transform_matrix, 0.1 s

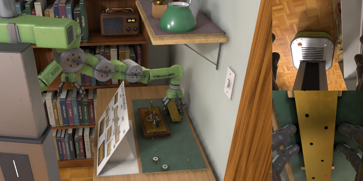R 457 -667 24, 0 0 -100, -20 98 0, 65, tips 19 -40 147, 18 40 147, -18 40 146, -18 -41 146. L 457 -44 94, 0 0 -100, 0 -100 0, 126, tips 18 74 147, 18 -74 147, -18 -74 147, -18 74 147. Base. Camera -1007 -614 983, 86 10 -50, 11 -99 0
right matrix: -0.979 -0.204 -0.003 0.457 -0.204 0.979 0.002 -0.667 0.002 0.002 -1.000 0.024; gripper: 0.065; thumb: 0.019 -0.040 0.147; index: 0.018 0.040 0.147; middle: -0.018 0.040 0.146; ring: -0.018 -0.041 0.146
left matrix: 1.000 0.000 -0.002 0.457 0.000 -1.000 0.002 -0.044 -0.002 -0.002 -1.000 0.094; gripper: 0.126; thumb: 0.018 0.074 0.147; index: 0.018 -0.074 0.147; middle: -0.018 -0.074 0.147; ring: -0.018 0.074 0.147
base: 0.000 0.000 0.000

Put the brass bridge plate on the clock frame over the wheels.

right matrix: -0.979 -0.204 -0.002 0.456 -0.204 0.979 0.001 -0.666 0.002 0.001 -1.000 0.024; gripper: 0.066; thumb: 0.019 -0.041 0.147; index: 0.018 0.041 0.147; middle: -0.018 0.041 0.146
left matrix: 1.000 0.000 -0.001 0.457 0.000 -1.000 0.001 -0.044 -0.001 -0.001 -1.000 0.094
